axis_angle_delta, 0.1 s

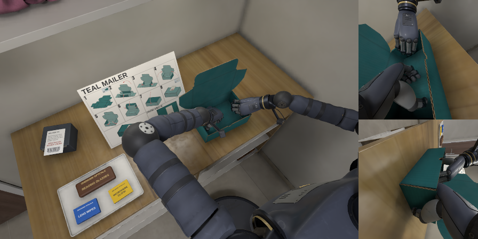R 554 -169 24, 71 1 -71, -8 99 -6, 5, tips 17 37 124, 21 57 125, 5 58 125, -12 58 121, -27 56 109. L 515 -12 18, 5 1 -100, -36 93 -1, 52, tips 15 -14 124, 22 -82 125, 4 -81 125, -12 -81 121, -28 -83 109. Base. Camera 145 311 870, 47 -19 -86, -39 -92 -1

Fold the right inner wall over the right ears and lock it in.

right position: -0.1 0.0 -1.0; rotation: -0.02 -0.94 0.34 1.8; gripper: 0.0; thumb: 0.0 1.9 -0.8; index: 0.0 -0.9 -0.4; middle: 0.0 -0.3 -0.2; ring: 0.0 -0.1 0.0; little: -0.1 -0.1 0.0
left position: 0.0 0.2 -0.7; rotation: -0.05 0.82 -0.57 0.3; gripper: 5.3; thumb: 0.1 0.0 0.1; index: 0.1 0.0 0.0; middle: 0.0 0.0 0.0; little: 0.0 0.0 0.0
base: 0.0 0.0 0.0
